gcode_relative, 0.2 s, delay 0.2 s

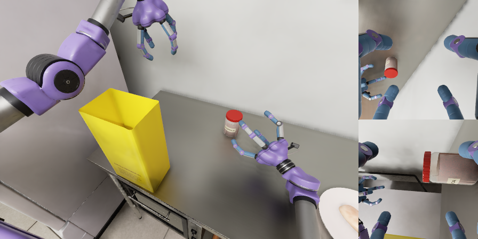R 682 -412 126, 76 64 13, -38 60 -70, 166, tips 0 -93 179, 93 0 179, 0 93 179, -93 0 179. L 775 4 430, 21 -13 -97, 47 88 -2, 116, tips 0 68 179, 67 0 179, 0 -67 179, -67 0 179. Camera 110 -279 668, 70 24 -67, 28 -96 -6

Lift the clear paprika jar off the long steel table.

T1 G91 G1 X23.0 Y19.8 Z-3.2 A0.0 B0.6 C0.1 S136.9
T1 M100 (index) -7.2 0.0 0.0
T1 M100 (middle) 0.0 -7.2 0.0
T1 M100 (ring) 7.2 0.0 0.0
T2 G91 G1 X-0.1 Y0.1 Z0.0 A0.0 B0.0 C0.0 S115.7
